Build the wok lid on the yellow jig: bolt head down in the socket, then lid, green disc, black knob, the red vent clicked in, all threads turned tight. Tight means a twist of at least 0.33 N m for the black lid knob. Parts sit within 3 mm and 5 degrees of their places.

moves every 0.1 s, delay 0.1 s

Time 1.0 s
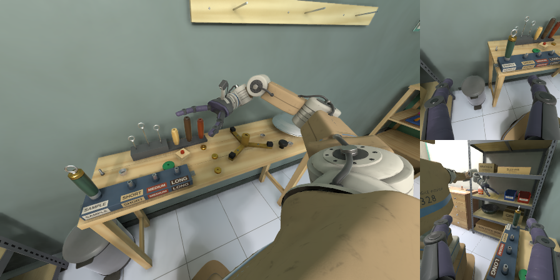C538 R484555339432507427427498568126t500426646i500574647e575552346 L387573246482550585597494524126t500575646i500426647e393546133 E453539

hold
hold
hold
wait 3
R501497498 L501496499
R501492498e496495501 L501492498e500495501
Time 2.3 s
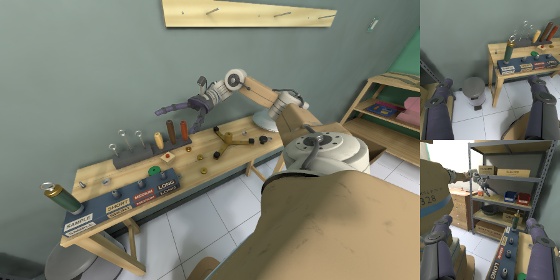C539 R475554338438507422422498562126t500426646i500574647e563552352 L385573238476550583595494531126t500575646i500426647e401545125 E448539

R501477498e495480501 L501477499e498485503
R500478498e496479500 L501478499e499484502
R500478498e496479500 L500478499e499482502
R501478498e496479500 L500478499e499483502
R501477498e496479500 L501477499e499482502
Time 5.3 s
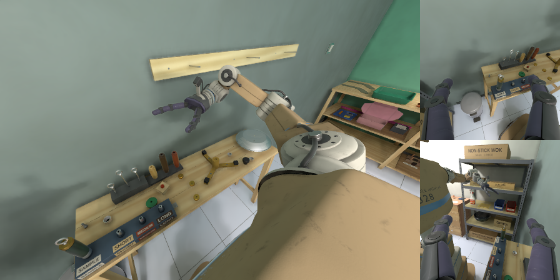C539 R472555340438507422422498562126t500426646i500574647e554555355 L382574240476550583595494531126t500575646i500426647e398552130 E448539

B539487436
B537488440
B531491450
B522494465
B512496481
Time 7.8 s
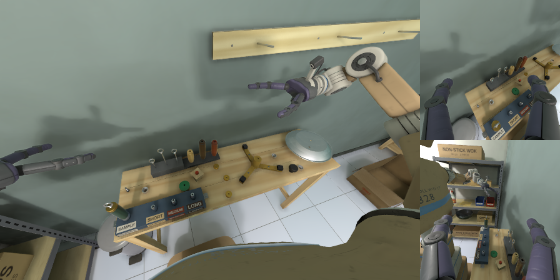C547 R542552337404507472472498596126t500426646i500574647e618552301 L410570307528550582595494471126t500575646i500426647e359549207 E484547

hold
hold
hold
hold
L499500500498496494500t500498500i500503500
L498501501495492487500t500488500i500512500
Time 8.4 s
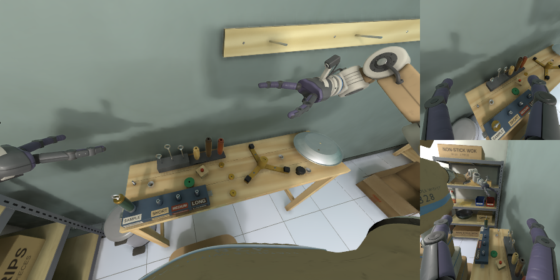C547 R546552335403507475475498597126t500426646i500574647e620552297 L413570310531550581594494468126t500575646i500426647e359549212 E486547

L496502504491486477500t500488500i500512500
L494504506487481469500t500490500i500511500
L491506509484476463500t500493500i500511500
L489508512483474460500t500494500i500511500
L487511515482473460500t500495500i500511500
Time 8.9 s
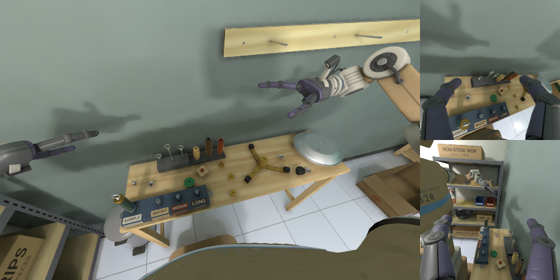C547 R546552335403507475475498597126t500426646i500574647e620552297 L410573314531552580583444504099t500559647i500444647e359551214 E486547

L485515516481472459500t500494500i500511500
L486518516481472460500t500493500i500511500
L487521514481471460500t500492500i500511500
L489523512482471461500t500492500i500512500
L491524510482470462500t500492500i500512500
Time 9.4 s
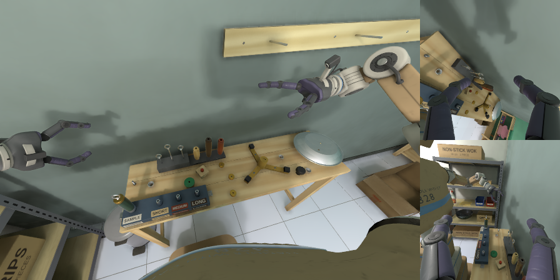C547 R546552335403507475475498597126t500426646i500574647e620552297 L403583322531556577512418556072t500549646i500460647e361558221 E486547

L493526507482470462500t500492500i500512500
L495528505481469462500t500492500i500512500
L497529502481469462500t500489500i500511500
L499529500482469463500t500488500i500506500
L500529499482468463500t500487500i500504500
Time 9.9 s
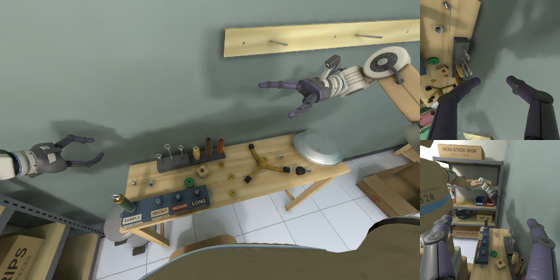C547 R546552335403507475475498597126t500426646i500574647e620552296 L400598326530561573432460561041t500534647i500477647e364566224 E486547

L500529499482467463500
L500529499482467463500t500494498i500512496
L500529499482467464500t500495500i500501500
L500529499482467465500t500492498i500510497
L500530499482466464500t500498500i500495501
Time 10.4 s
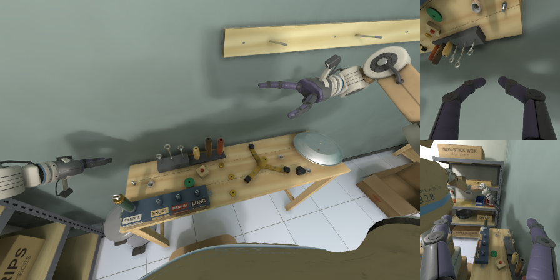C547 R546552335403507475475498597126t500426646i500574647e620552297 L400614326529565570406531511021t500521646i500484646e368575224 E486547

L500528499483466466500
L500529499483465466500
L500529499483465466500t500501501i500497501
L500529499482464466500
L500529499483464467500
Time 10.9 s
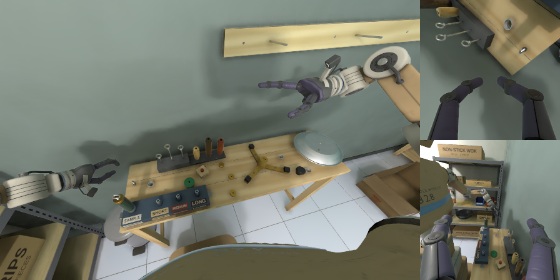C547 R546552335403507475475498597126t500426646i500574647e620552296 L400630326529569567455571446024t500520646i500480646e375586225 E486547

L500529499483464467500
L500528499483463468500
L500527499483463468500
L500524499484462468500
L500520499485463469500
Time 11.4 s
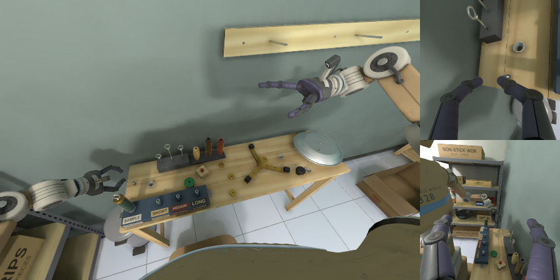C547 R546552335403507475475498597126t500426646i500574647e620552296 L400644326528572563532555423024t500520646i500480647e385595227 E486547

L500516499485464470500
L500513498486467472500
L500508499490474479500
L500505499493483487500
L500502499497491493500
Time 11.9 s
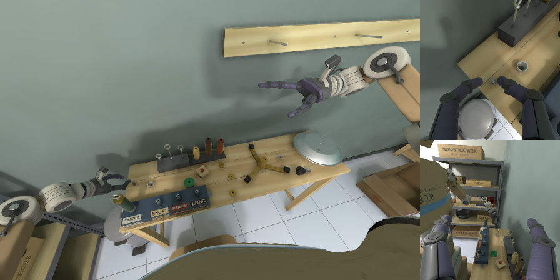C547 R546552335403507475475498597126t500426646i500574647e620552296 L400653326527574561589504455024t500520646i500480647e393600230 E486547

hold
hold
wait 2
L499498498
L499497498
hold
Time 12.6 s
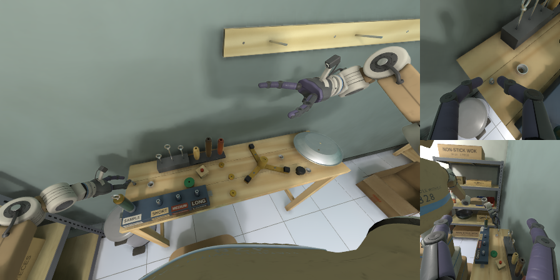C547 R546552335403507475475498597126t500426646i500574647e620552296 L400654326527574561591500459024t500520646i500480647e394601230 E486547

hold
hold
L501503500
L502508502
L504514505
L505519506
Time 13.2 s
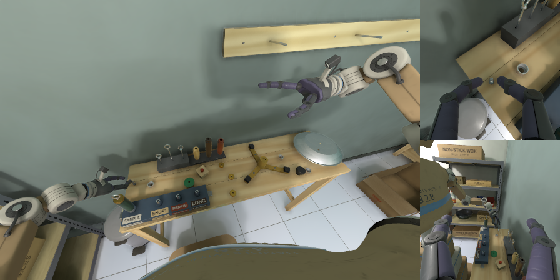C547 R546552335403507475475498597126t500426646i500574647e620552296 L400655326527574561591500459024t500520646i500480647e395601230 E486547

L504519505
L501516502
L500513500
L500510499
L500505499
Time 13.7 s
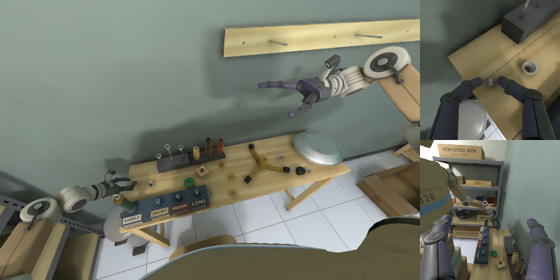C547 R546552335403507475475498597126t500426646i500574647e620552296 L402664329527574561591500459024t500520646i500480647e397601233 E486547

hold
hold
hold
Lt500494500i500505500
hold
Lt500494500i500505500
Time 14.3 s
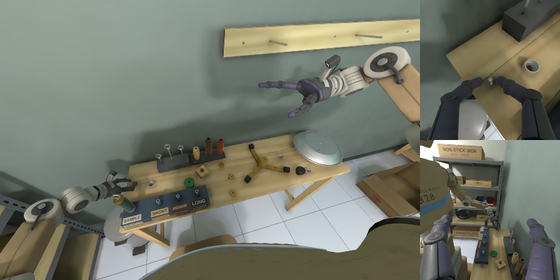C547 R546552335403507475475498597126t500426646i500574647e620552296 L402666329527574561591500459019t500517646i500482647e398601234 E486547

Lt500494500i500505500
Lt500494500i500505500
Lt500494500i500505500
Lt500494500i500505500
Lt500496498i500506498
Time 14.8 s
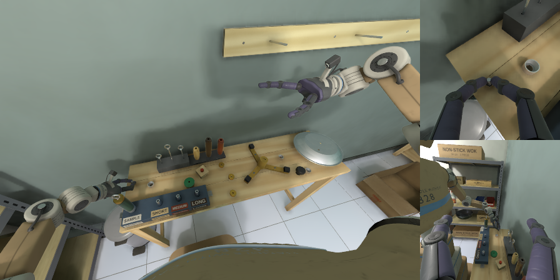C547 R546552335403507475475498597126t500426646i500574647e620552296 L402666329527574561591500459005t500509647i500487647e398601234 E486547

Lt500491495i500515493
Lt500486491i500523487
Lt500485492i500524487
Lt500484492
hold
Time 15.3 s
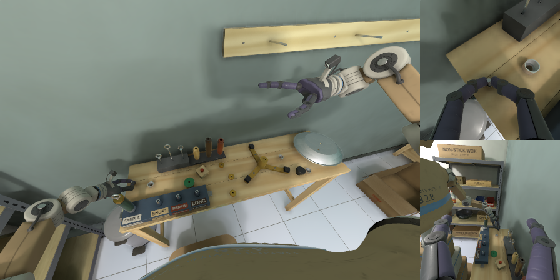C547 R546552335403507475475498597126t500426646i500574647e620552296 L402666329527574561591500459002t500508645i500490646e398601234 E486547

hold
L500493499
L500484499
L499471498
L500461498
L500455499
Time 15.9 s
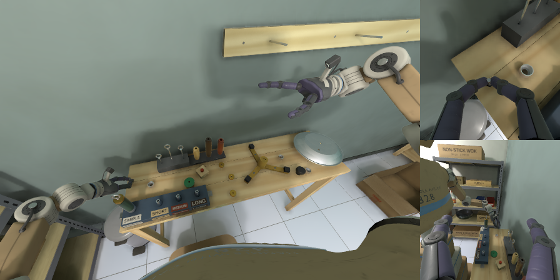C547 R546552335403507475475498597126t500426646i500574647e620552296 L402658329527574561591500460002t500508645i500489646e397601232 E486547

L500455500
L500466500
L500477499
L500489499
hold
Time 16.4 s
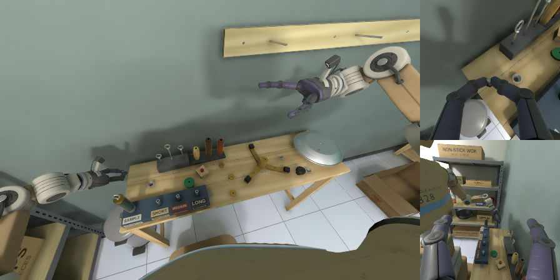C547 R546552335403507475475498597126t500426646i500574647e620552296 L402641329527574561591501460002t500508645i500489646e393599233 E486547

hold
hold
B500498500
B500493500
B500486500
B501479500
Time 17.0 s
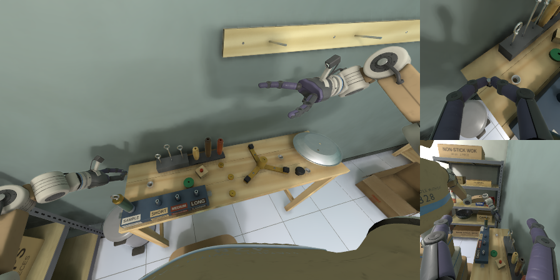C547 R546552335403507475475498597126t500426646i500574647e620552296 L403641329527574561591500459002t500508645i500489646e393599234 E486547

B501471500
B501463500
B501458500
B501451500
B501445500
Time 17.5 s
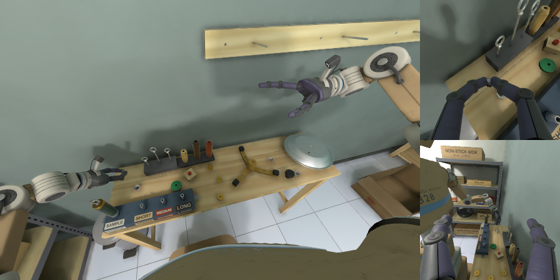C547 R546552335403507475475498597126t500426646i500574647e618552296 L402641329527574561591500459002t500508645i500489646e391599233 E486547

B501439500
B501436500
B501431500
B501430500
B502426500
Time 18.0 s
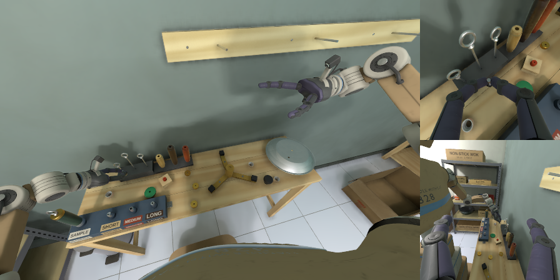C547 R546552335403507475475498597126t500426646i500574647e617552295 L402641329527574561591500459002t500508645i500489646e390599233 E486547

B502424500
B501424500
B501426500
B502427500
B502429500
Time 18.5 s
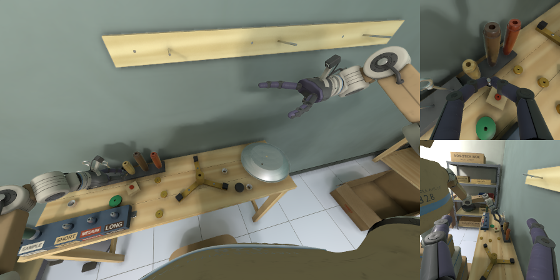C547 R545552335403507475475498597126t500426646i500574647e616552295 L402641329527574561591500459002t500508645i500489646e389599233 E486547

B501430501
B501434501
B501437500
B501443500
B501449500
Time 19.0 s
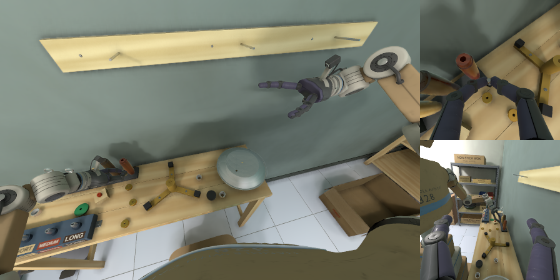C547 R545552335403507475475498597126t500426646i500574647e616552296 L402641329527574561591500459002t500508645i500489646e390599233 E486547

B501455500
B501460500
B501466500
B500475500
B500482500
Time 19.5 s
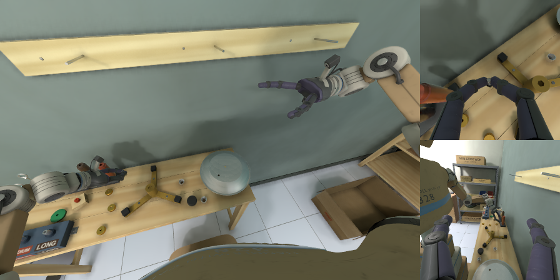C547 R545552335403507475475498597126t500426646i500574647e618552296 L402641329527574561591500459002t500508645i500489646e391599233 E486547

B500489500
hold
hold
hold
hold
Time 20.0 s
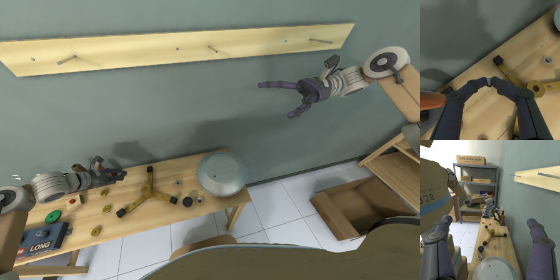C547 R545552335403507475475498597126t500426646i500574647e620552296 L402641329527574561591500459002t500508645i500489646e393599234 E486547

hold
E505501
E526504
E558509
E590514
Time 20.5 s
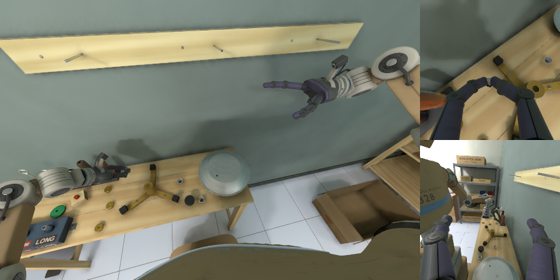C548 R551552333402507480480498598126t500426646i500574647e623552290 L407641334530574560589500455002t500508645i500489646e394599239 E489548

E609517
E609517
E587513
E553508
hold
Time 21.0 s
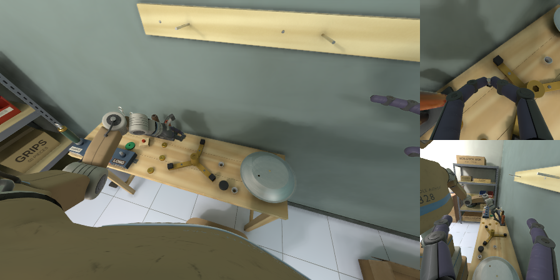C552 R594550296405507530530498595126t500426646i500574647e637550224 L469639366555574538556500417002t500508645i500489646e412597290 E518552

hold
hold
hold
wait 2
L499499495500502500500
L500500490500505500500
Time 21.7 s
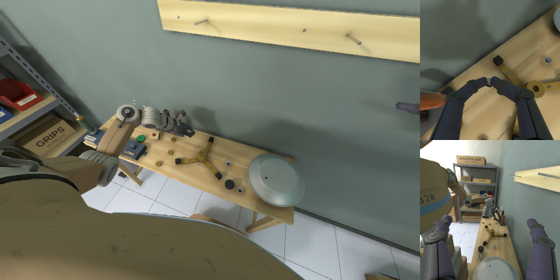C553 R598550291407507535535498594126t500426646i500574647e637550216 L477639368558574535551500414002t500508645i500489646e415597295 E521553

L502502482500509500500
L504503475500513500500e487495500
L505504469500516500500e480491502
L505504464500519500500e479489503
L504504465500518500500e482489504
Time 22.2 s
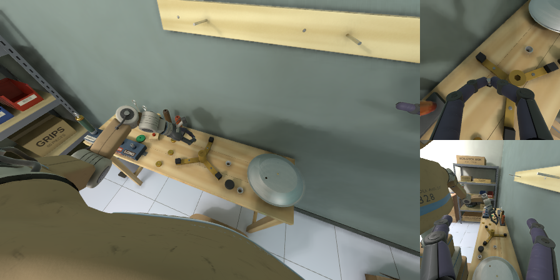C553 R598550291407507535535498594126t500426646i500574647e637550216 L479641356563574522532501405002t500508645i500490646e410595294 E521553

L504504470499516499500e485489505
L503503478499512499500e492492505
L502501486500507500500
L500499493500503500500
hold
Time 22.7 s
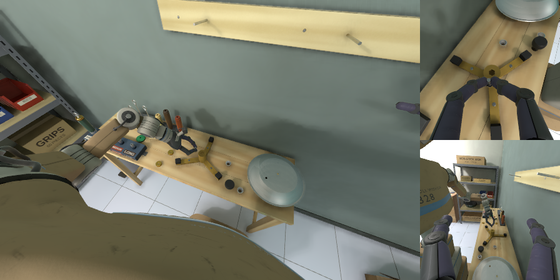C553 R598550291407507535535498594126t500426646i500574647e637550216 L481643344566574508512501401002t500508645i500490646e403592295 E521553

hold
hold
L504500499500501500500
L509502499500503500500
L514505500500504500500
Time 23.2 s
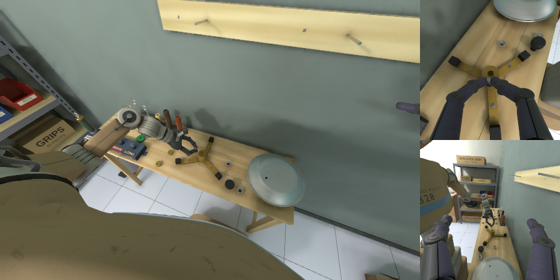C553 R598550291407507535535498594126t500426646i500574647e637550217 L482644343567574507510500401002t500508645i500490646e404592296 E521553

L516506500500504500500
L514506500500503500500
L508506500500502500500
L504507500
L500507499
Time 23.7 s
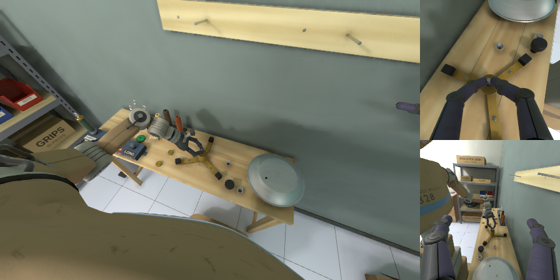C553 R598550291407507535535498594126t500426646i500574647e637550216 L489647344567574503505500400002t500508645i500490646e410592299 E521553

L499506499
L499505499
L499503499
L499503499
hold
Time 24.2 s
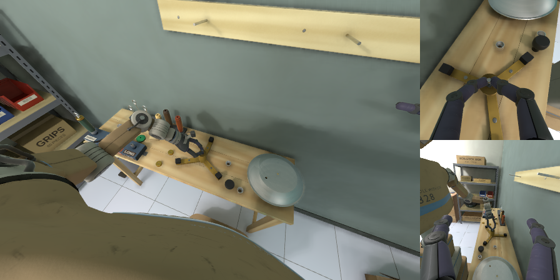C553 R598550291407507535535498594126t500426646i500574647e637550217 L489650344567574503504500400002t500508645i500490646e411593299 E521553

hold
L499499500500500500500
hold
hold
hold
L499499499
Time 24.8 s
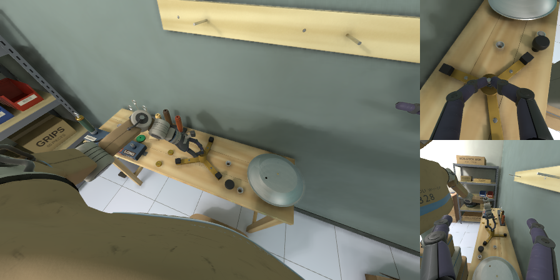C553 R598550291407507535535498594126t500426646i500574647e637550217 L489649344567574503504500400002t500508646i500490646e411593299 E521553

hold
hold
hold
hold
hold
hold
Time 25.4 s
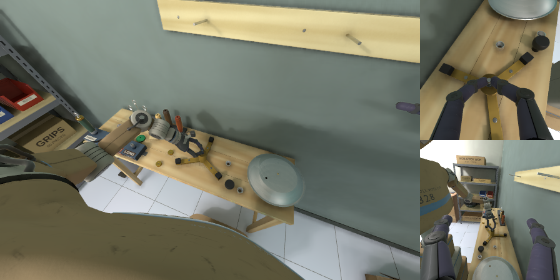C553 R598550291407507535535498594126t500426646i500574647e637550217 L489649344567574503504500400002t500508646i500490646e411593299 E521553

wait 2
Lt500491496i500514494
Lt500498499i500503499
Lt500502500i500498500
Lt500504500i500496500
Lt500509500i500492500
Lt500513500i500489500
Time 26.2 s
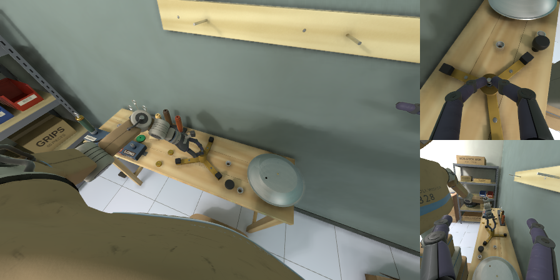C553 R598550291407507535535498594126t500426646i500574647e637550217 L489649344567574503504500400007t500511646i500487646e411593299 E521553

L499498499t500509500i500493500
hold
hold
hold
R498505498499501499500 L500495499
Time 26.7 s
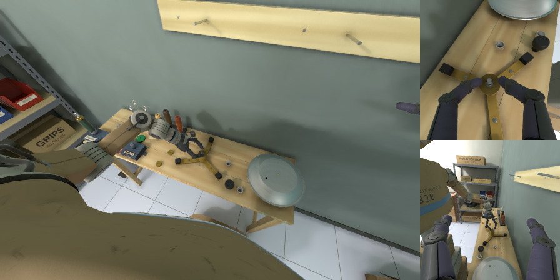C553 R598550291407507535535498594126t500426646i500574647e637550216 L489649344567574503504500400027t500522646i500479646e411593299 E521553

R497512498498503498500 L500491499t500507500i500493500
R497524496496505496500e500510481 L501484498500501500500t500519500i500481500
R497536495495508493500e500510472 L506479496500502500500t500529500i500470500e499492509
R497547494493510492500 L521482489500503499500t500535500i500464500e506495510
R496552494492511491500 L537489482500504498500t500533500i500464500
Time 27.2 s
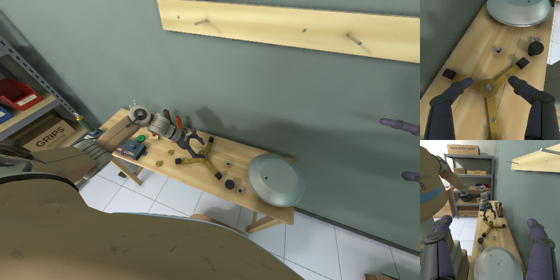C553 R597563290411516542543501590126t500426646i500574647e637554209 L491643343567574502503500400072t500545646i500457647e410592300 E521553

R497554494492511491500 L547495477500504498500t500521500
R497554494492511490500 L550497476500504499500i500487499
R496555494492512490500 L551500476500504499500t500505499
R496555494492512490500 L551502476500504499500
R496555494492512490500 L549504476500504498500t500501500
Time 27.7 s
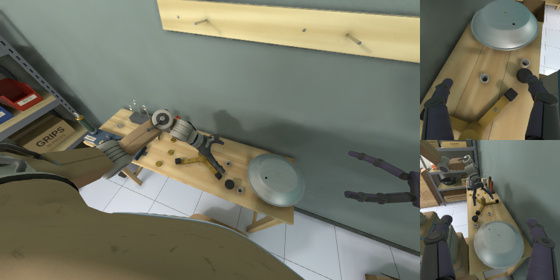C553 R596592288425537555561505579126t500426646i500574647e634559195 L516641331569573497495500400126t500574646i500426646e423595302 E521553

R496556494491512490500 L549506475500505498500
R496555494491511490500 L544507478500504498500
R496555495491511490500 L539508481500503499500
R495555495492512490500 L527506487500502499500
R495554495492512490500 L516503492501502499500
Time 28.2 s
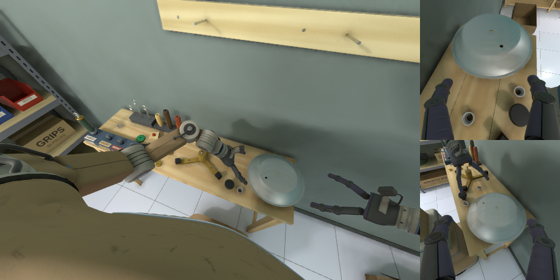C553 R595622286445557561576505565126t500426646i500574647e630566190 L540646320570571491488500401126t500574646i500426646e441597300 E521553

R496550495492511491500 L506501496
R497541496493509492500 L500499498500500500500
R497530497495506494500
R497519497497504496500
R499508499 L499499499
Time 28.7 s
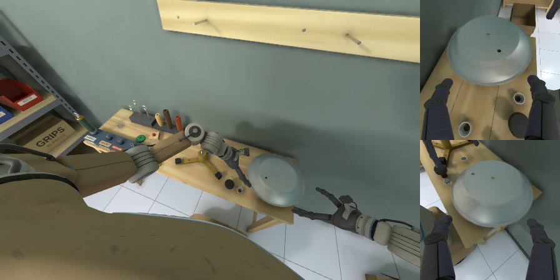C553 R595645284462570561585501552126t500426646i500574647e624578189 L542646319570571491487500401126t500574646i500426646e445597299 E521553

hold
hold
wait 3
R498497499
R498496499
hold
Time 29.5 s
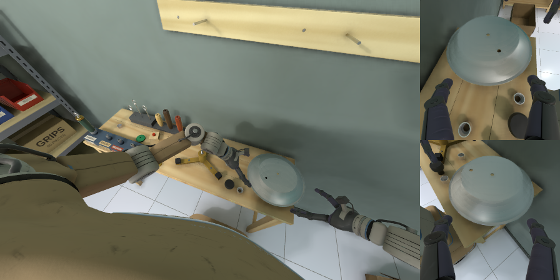C553 R595646284464570561586500551126t500426646i500574647e623579189 L542647319570571491487500401126t500574646i500426646e445597299 E521553

hold
hold
R499504499 L499504499
R498511500 L500510499
R498521501 L501521499
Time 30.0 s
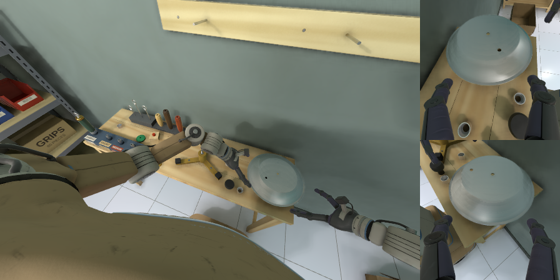C553 R595648284464570561586500551126t500426646i500574647e623579189 L543648319570571491487500401126t500574646i500426646e445597299 E521553

R498529502 L502529499
R497530503500501499500 L502529499
R496524504 L504523499
R494516506 L507516499
R494510509 L510510498
